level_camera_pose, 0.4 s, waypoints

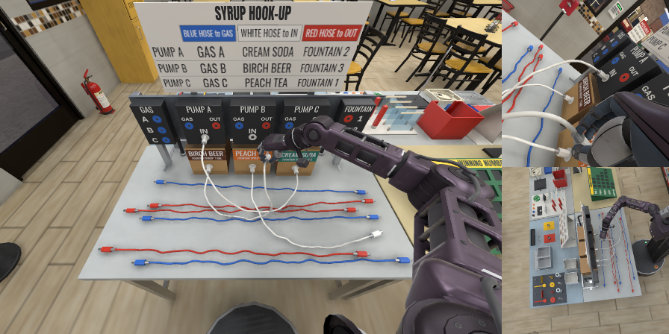R 55 455 431, -11 98 16, -92 -16 36, 10, tips 11 29 104, 20 50 105, 5 54 104, -9 36 47, -18 35 42. Base. Head -9 49. Camera 662, 0 75 66, 100 0 0
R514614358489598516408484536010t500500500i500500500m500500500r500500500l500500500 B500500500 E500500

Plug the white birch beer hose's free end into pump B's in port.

R502610366470588537406467501000t503516494i498490497m500494498r501498501 B500499500
